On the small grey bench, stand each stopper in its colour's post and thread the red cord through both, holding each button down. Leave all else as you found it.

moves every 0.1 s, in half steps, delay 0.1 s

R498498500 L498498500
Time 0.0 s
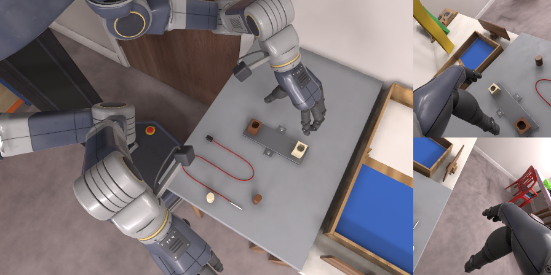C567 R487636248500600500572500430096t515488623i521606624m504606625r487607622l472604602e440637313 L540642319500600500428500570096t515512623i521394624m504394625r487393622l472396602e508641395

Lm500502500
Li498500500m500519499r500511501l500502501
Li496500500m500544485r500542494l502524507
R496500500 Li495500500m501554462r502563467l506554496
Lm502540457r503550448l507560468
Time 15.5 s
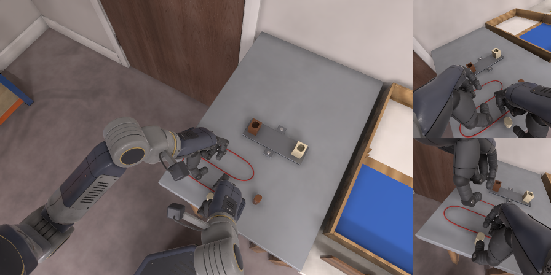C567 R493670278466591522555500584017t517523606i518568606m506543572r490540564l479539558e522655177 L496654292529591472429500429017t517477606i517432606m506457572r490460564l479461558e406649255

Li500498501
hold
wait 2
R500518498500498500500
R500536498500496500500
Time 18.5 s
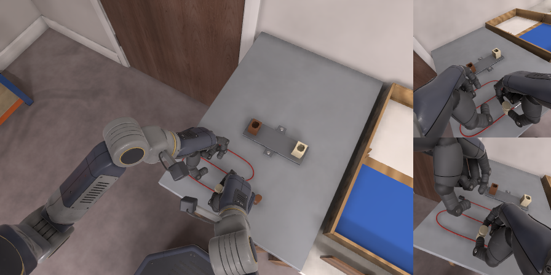C567 R500667282466591522553500585007t518531607i518561608m506544566r491540559l479539553e526654179 L496654292529591472429500429020t517478607i517428608m506457574r490460566l479461559e406649255

R582490540e555486529
R584490542m500501498r499501498l500501499e555482529 L502500496
R584490542502498500500e553478527 L513506487
R584490540e551476527 L530516477498500500500
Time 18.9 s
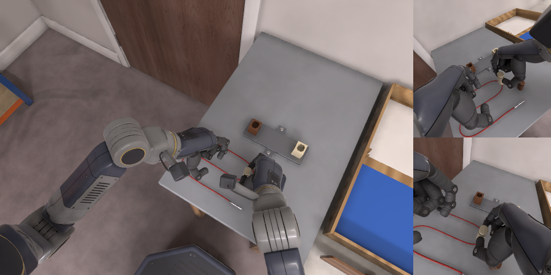C567 R518665292466592521553500585007t518531607i518561608m506544564r490541557l479541552e539650187 L497655292529591472429500429020t517478607i517428608m506457574r490460566l479461559e406649255

R582490540m500501499r500502499l500501499 L547526467
R582490540 L559532460
R578492539 L564534458
R572496535 L566534458
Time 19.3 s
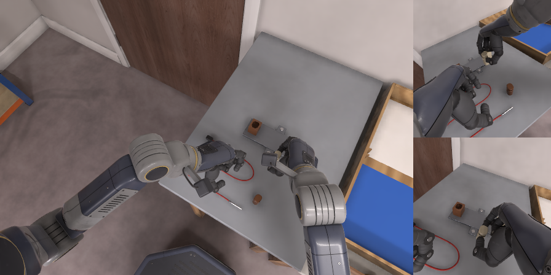C567 R537664301465591521552500585007t518531607i518561608m506545562r490543556l478542551e549645193 L508661285529591470429499429020t517478607i517428608m506457574r490460566l479461559e410651253

R561502532500500500500 L563534460e523500514
R555506527 L555530463
R544506522502500500500 L542524472
R532506515 L528516481
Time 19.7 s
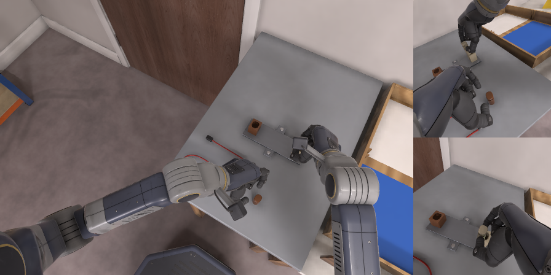C567 R550665308465591521552501585008t518531607i518561608m506545562r490543556l478542551e555639198 L521668277528591471429499429020t517478607i517428608m506457574r490460566l479461559e416651256

R517502506 L513506489
R504500502 L502500496
hold
hold
